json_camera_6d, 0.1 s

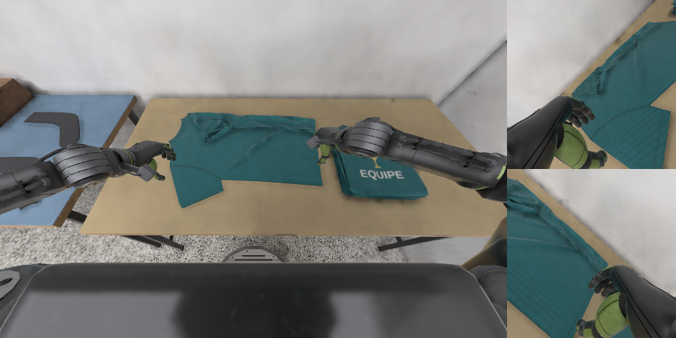R 215 -53 570, 0 50 86, -5 -86 50, 55, tips 15 12 124, 21 82 125, 4 82 125, -12 83 122, -28 85 109. L -275 -6 535, 2 45 89, -21 88 -44, 55, tips 15 -12 124, 21 -82 125, 4 -82 125, -13 -83 121, -28 -85 109. Base. Head 0 57. Camera 597, 0 -54 -84
{"right": {"position": [0.215, -0.053, 0.570], "rotation": [-0.999, 0.045, -0.023, -0.050, -0.863, 0.502], "gripper": 0.055, "thumb": [0.015, 0.012, 0.124], "index": [0.021, 0.082, 0.125], "middle": [0.004, 0.082, 0.125], "ring": [-0.012, 0.083, 0.122], "little": [-0.028, 0.085, 0.109]}, "left": {"position": [-0.275, -0.006, 0.535], "rotation": [0.978, 0.177, -0.111, -0.208, 0.876, -0.435], "gripper": 0.055, "thumb": [0.015, -0.012, 0.124], "index": [0.021, -0.082, 0.125], "middle": [0.004, -0.082, 0.125], "ring": [-0.013, -0.083, 0.121], "little": [-0.028, -0.085, 0.109]}, "base": [0.000, 0.000, 0.000], "head": [0.001, 1.001]}

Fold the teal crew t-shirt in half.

{"right": {"position": [0.218, -0.049, 0.573], "rotation": [-0.999, 0.045, -0.024, -0.050, -0.863, 0.502], "gripper": 0.055, "thumb": [0.015, 0.012, 0.124], "index": [0.021, 0.083, 0.125], "middle": [0.004, 0.082, 0.125], "ring": [-0.012, 0.083, 0.122], "little": [-0.027, 0.084, 0.109]}, "left": {"position": [-0.274, -0.001, 0.536], "rotation": [0.972, 0.198, -0.125, -0.233, 0.871, -0.433], "gripper": 0.056, "thumb": [0.015, -0.012, 0.124], "index": [0.021, -0.081, 0.125], "middle": [0.004, -0.082, 0.125], "ring": [-0.012, -0.083, 0.121], "little": [-0.028, -0.085, 0.109]}, "base": [0.000, 0.000, 0.000], "head": [-0.001, 1.001]}
